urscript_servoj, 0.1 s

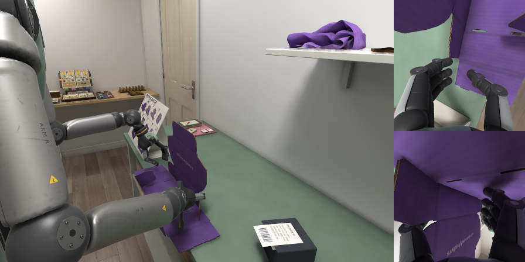R joints -1 35 -37 90 -19 -6 -79, 483 -95 44, 54 63 -55, -81 57 -15, 89, tips 0 -54 145, 23 53 147, 0 52 147, -23 53 147. L joints 0 -9 27 94 -57 -68 30, 504 205 59, 39 -31 -87, -92 -8 -38, 28, tips 0 24 145, 23 -22 147, 0 -22 146, -23 -22 147. Torso joints 914. Base. Camera 133 -746 591, 48 80 -36, 85 -52 -1
servoj([-0.0119, 0.6055, -0.6471, 1.5789, -0.3382, -0.0987, -1.3736]) # right
rq_move(75) # right
set_thumb([0.000, -0.054, 0.145]) # right
set_index([0.023, 0.053, 0.147]) # right
set_middle([0.000, 0.052, 0.147]) # right
set_ring([-0.023, 0.053, 0.147]) # right
servoj([-0.0076, -0.1639, 0.4660, 1.6486, -0.9987, -1.1807, 0.5320]) # left
rq_move(198) # left
set_thumb([0.000, 0.024, 0.145]) # left
set_index([0.023, -0.022, 0.147]) # left
set_middle([0.000, -0.022, 0.146]) # left
set_ring([-0.023, -0.022, 0.147]) # left
set_torso([0.914])
set_base([0.000, 0.000, 0.0000])

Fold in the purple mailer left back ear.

servoj([-0.0239, 0.5795, -0.6605, 1.5488, -0.2747, -0.0948, -1.4387]) # right
rq_move(79) # right
set_thumb([0.000, -0.052, 0.146]) # right
set_index([0.023, 0.046, 0.149]) # right
servoj([0.0353, -0.1341, 0.4566, 1.5297, -0.9388, -1.0846, 0.4887]) # left
set_index([0.023, -0.021, 0.147]) # left
set_ring([-0.023, -0.021, 0.147]) # left
set_torso([0.913])
set_base([0.000, 0.000, -0.0003])
